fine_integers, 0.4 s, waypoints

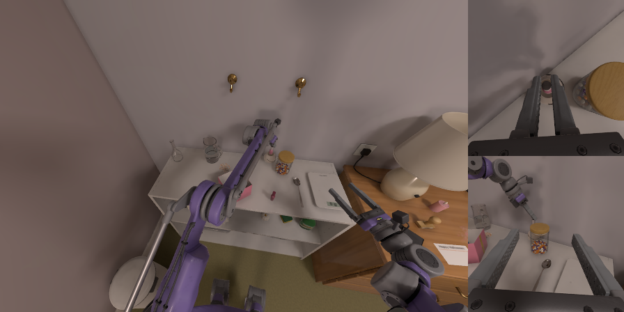R 410 -322 246, 89 46 -7, 46 -89 -5, 80. L 736 -87 136, 48 -32 -82, -55 -83 0, 14. Camera 38 14 743, 68 12 -72, 18 -98 0
40964,-32231,24580,-20213,-4442,-18635,8000,73566,-8698,13568,27186,-8198,8593,1371

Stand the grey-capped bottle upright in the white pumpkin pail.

40969,-32216,24582,-20214,-4442,-18635,8000,73569,-8640,9139,27187,-8200,8580,922
